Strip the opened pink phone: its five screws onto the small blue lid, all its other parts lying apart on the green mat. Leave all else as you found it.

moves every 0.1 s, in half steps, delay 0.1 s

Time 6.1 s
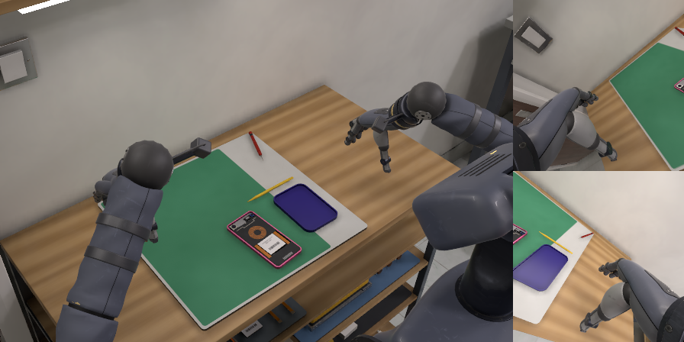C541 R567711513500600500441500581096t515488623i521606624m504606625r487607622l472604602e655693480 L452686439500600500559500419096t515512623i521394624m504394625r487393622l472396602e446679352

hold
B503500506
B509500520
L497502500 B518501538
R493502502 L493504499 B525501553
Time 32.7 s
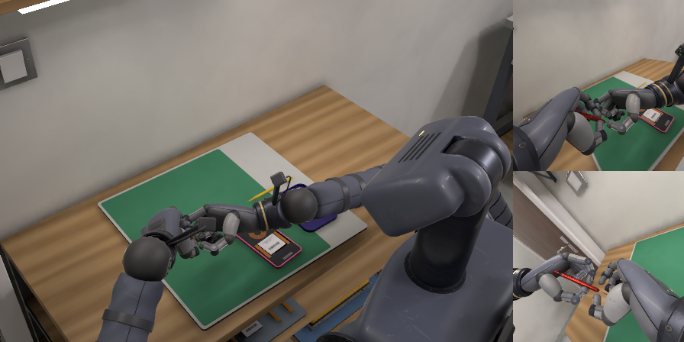C541 R476714446438522424423500563010t517529606i517565608m507544574r490540566l478539559e597715500 L475710445538586535537521409000t518466607i519446608m507455563r490457556l478458551e449711336

R519506524e533498498
R510504513
hold
hold
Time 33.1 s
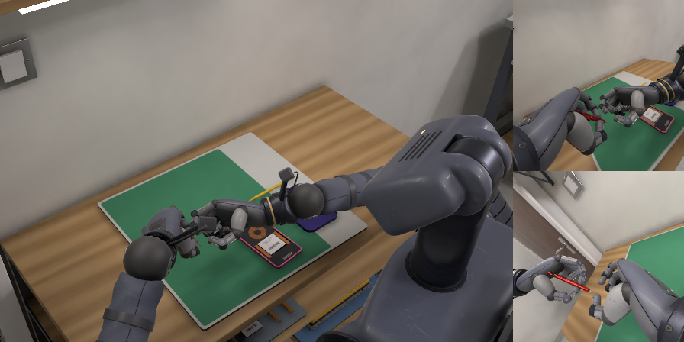C541 R479715450438522424423500563010t517529606i517565608m507544574r490540566l478539559e601715500 L475710445538586535537521409000t518466607i519446608m507455563r490457556l478458551e449710336

hold
B499500497
Lt499495497 B497500486
B494500471
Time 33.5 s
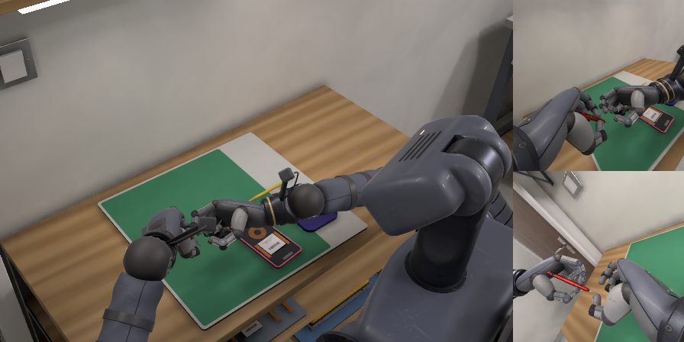C541 R479715450438522425423500564010t517529606i517565608m507544574r490540566l478539559e601715500 L475710446538586535536521409000t518466607i519446608m507455563r490457556l478458551e449710336

L504498501 B492500455
R504498501 B489501444
B487501435
R503498500 L502500501 B486501430
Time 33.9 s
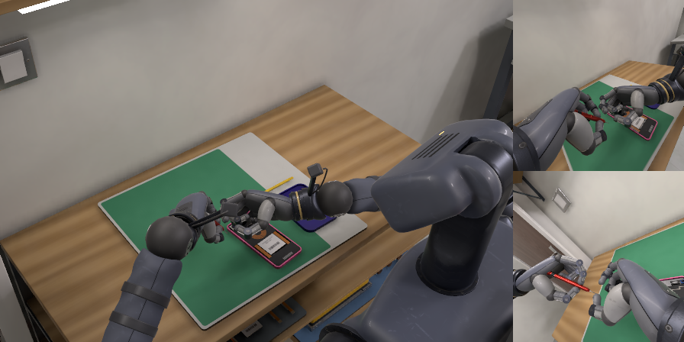C541 R494715460428522434433501574010t517529606i517565608m507544574r490540566l478539559e619715493 L490710456543586529523521405000t518466607i519446608m507455563r490457556l478458551e448710349

B486501428
B486501429
B487501434
B488501442
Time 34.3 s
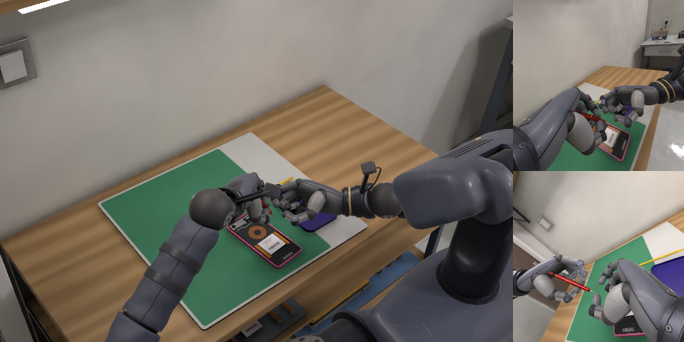C541 R519715470416522451450500587010t517529606i517565608m507544574r490540566l478539559e648715476 L513710468548586519502521402000t518466607i519446608m507455563r490457556l478458551e450711372

B490501453
B493500466
R497502500 L497500497 B496500482
L496500499
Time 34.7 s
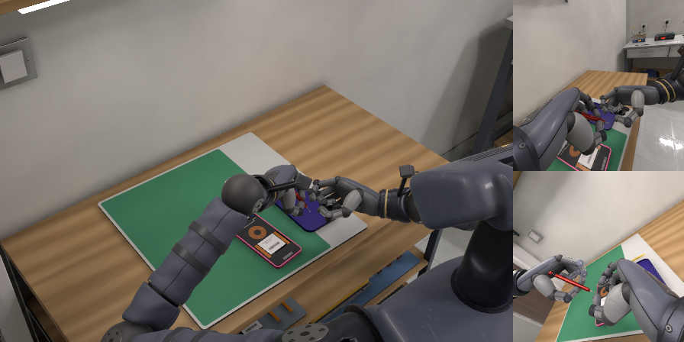C541 R534715473410522463462500592010t517529606i517565608m507544574r490540566l478539559e665715461 L529710472550586513490521403000t518466607i519446608m507455563r490457556l478458551e454711387

R496500499
hold
hold
hold
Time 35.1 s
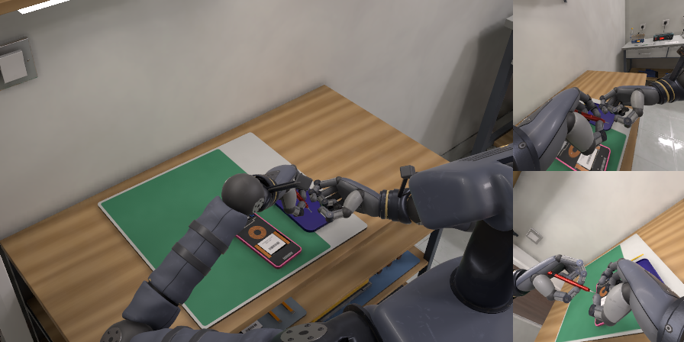C541 R534715473410522463462500592010t517529606i517565608m507544574r490540566l478539559e666715460 L529710472550586513490521403000t518466607i519446608m507455563r490457556l478458551e454710388

R500504500 L500502500
R500514500e500514500 L500512500e500512500
R500522500e500524500 L500522500e500524500
R500520500e499522502 L500522500e500524500
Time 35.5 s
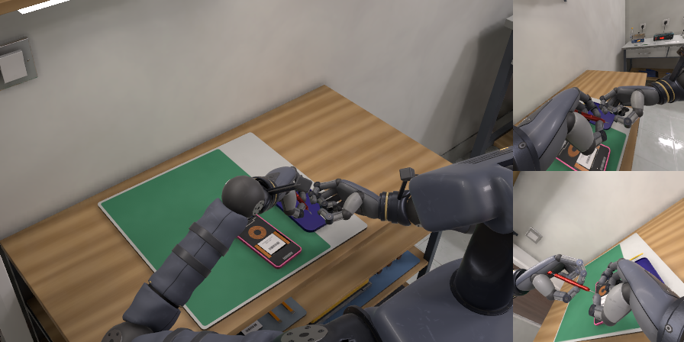C541 R534717473410522463462500592010t517529606i517565608m507544574r490540566l478539559e666716460 L529712471550586513490521403000t518466607i519446608m507455563r490457556l478458551e454711387

R500508500
hold
hold
hold
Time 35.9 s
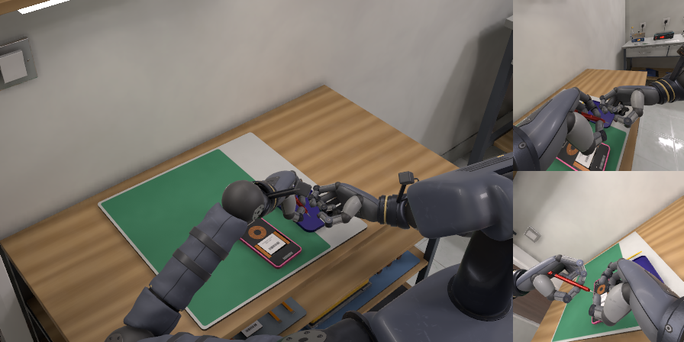C541 R534718473410522463462500592010t517529606i517565608m507544574r490540566l478539559e666719460 L529713472550586513490521403000t518466607i519446608m507455563r490457556l478458551e454714387

hold
L472492490500512510500
L446484481499524520500
L434480476498528524500
L437482476498530524500
